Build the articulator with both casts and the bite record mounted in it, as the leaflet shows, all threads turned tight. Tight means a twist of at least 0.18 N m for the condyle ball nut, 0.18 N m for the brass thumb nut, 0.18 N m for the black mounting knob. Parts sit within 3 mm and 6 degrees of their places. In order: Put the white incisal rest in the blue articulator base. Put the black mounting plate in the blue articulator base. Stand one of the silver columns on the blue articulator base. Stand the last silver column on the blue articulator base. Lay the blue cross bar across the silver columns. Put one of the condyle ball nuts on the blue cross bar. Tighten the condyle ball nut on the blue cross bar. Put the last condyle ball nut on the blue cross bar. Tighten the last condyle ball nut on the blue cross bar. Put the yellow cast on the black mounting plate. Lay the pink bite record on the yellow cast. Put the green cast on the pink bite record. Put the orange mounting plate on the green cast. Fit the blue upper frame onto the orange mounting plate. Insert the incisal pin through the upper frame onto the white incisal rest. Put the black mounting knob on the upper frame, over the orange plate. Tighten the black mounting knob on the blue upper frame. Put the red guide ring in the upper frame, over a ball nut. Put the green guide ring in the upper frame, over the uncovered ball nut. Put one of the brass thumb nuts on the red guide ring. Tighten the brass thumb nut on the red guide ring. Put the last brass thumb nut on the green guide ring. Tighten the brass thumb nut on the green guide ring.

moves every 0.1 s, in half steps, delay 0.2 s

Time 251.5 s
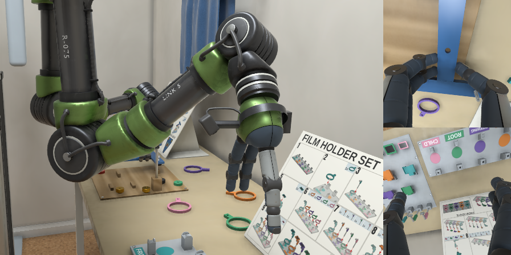C512 R528554393499600500477499597126t500425646i512574647m488574647e456547431 L459602611501600497461504592022t500519644i512480646m488480646e410547531

L475498614
L475512614502502502500
L477522611
L478528609502504500500
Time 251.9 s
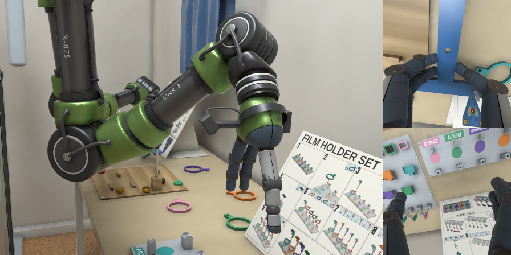C512 R528554394499600500477499597126t500425646i512574647m488574647e456547431 L455600632502600496459504591022t500519644i512480646m488480646e418547543

L479528603502504500500
L483524583502504500500
L487518562502504500500
L491508535
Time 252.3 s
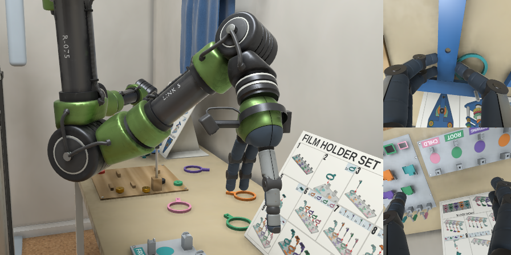C512 R528554394499600500477499597126t500425646i512574647m488574647e456547431 L451605652501600496461504592022t500519644i512480646m488480646e424543559

hold
hold
L500496498
hold
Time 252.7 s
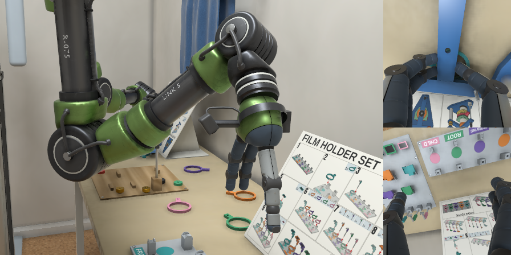C512 R528554394499600500477500597126t500425646i512574647m488574647e456547431 L449608661501600496463504593022t500519644i512480646m488480646e425541566

hold
R500494498e500494500 L500490498t500479491i500520492m500521491e500492500
R500482498e500482500 L500478498e500480500
R498466498e500466500 L500464498e500466502
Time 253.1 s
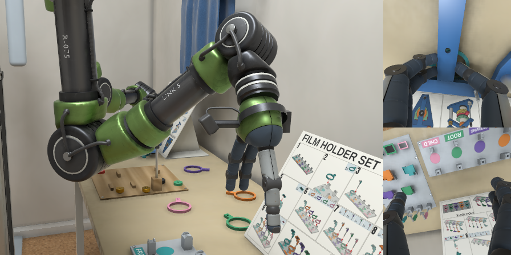C512 R528554394499600500477500597126t500425646i512574647m488574647e456547431 L449608661501600497463503593022t500519644i512480646m488480646e425541566

R497452497e502456500 L498450498e500456500
R497440497e508450498 L498438498e500450500
R499440496e508448498 L498436498e500450500
R500442498e506450499 L500438498e500450500
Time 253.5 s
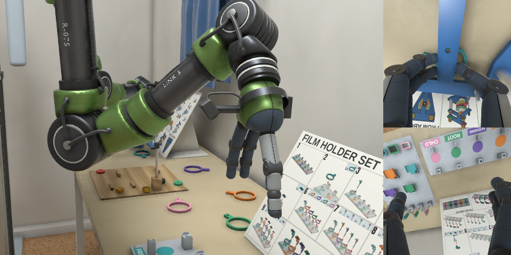C512 R528547394499600500477500597126t500425646i512574647m488574647e456542431 L449602661501600497463503593022t500519644i512480646m488480646e425536566

R498450498e502450500 L500446498e500450502
R498452498e500450500 L500448498e500450502
R498452498e500450500 L498450498e500450502
R500452498e500450500 L498448498e500450502
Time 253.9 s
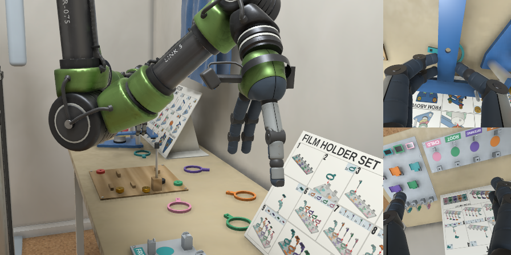C512 R528537394499600500477500597126t500425646i512574647m488574647e457533430 L449591661501600497463503593022t500519644i512480646m488480646e425527566

R500452498e500450500 L498448498e500450502
R499450496e500450500 L500446498e500450500
R497450497e500450500 L500446498e500450500
R497450497e500450500 L500446498e500450500
